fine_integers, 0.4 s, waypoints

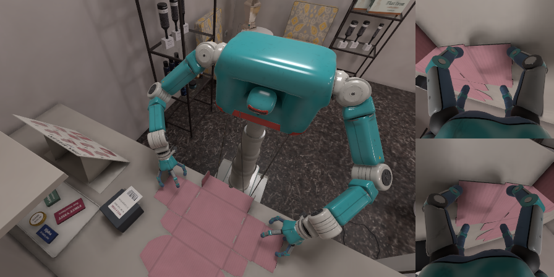R 454 -245 888, 25 38 -89, 49 74 46, 97, tips 0 -56 123, 55 0 123, 0 55 123, -55 0 123. L 487 232 888, 22 -42 -88, -38 80 -47, 96, tips 0 55 123, 54 0 124, 0 -54 124, -55 0 123. Base. Camera 745 63 1696, -56 -27 -79, -44 90 1
45384,-24516,88794,8368,28038,6767,9682,0,-5561,12324,5461,0,12314,0,5462,12314,-5471,0,12315,48749,23247,88794,-6556,28626,-7069,9637,0,5547,12297,5429,0,12356,0,-5430,12357,-5486,0,12350,0,0,0

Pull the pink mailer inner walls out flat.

40402,-24334,88745,8843,27825,6892,9396,0,-5229,12309,5443,0,12282,0,5446,12282,-5447,0,12281,42559,23231,88685,-6932,28505,-7154,9580,0,5432,12324,5461,0,12354,0,-5460,12354,-5462,0,12353,-6,0,0
